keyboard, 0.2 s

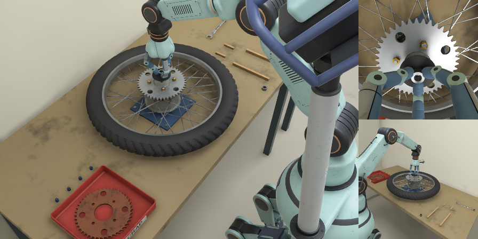R -68 906 1017, 1 100 1, 99 0 -12, 15, tips 0 -17 146, 13 8 146, -13 7 146. Base. Camera 1083, -1 75 66, 100 1 0

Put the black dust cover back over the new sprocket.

> f2 x15
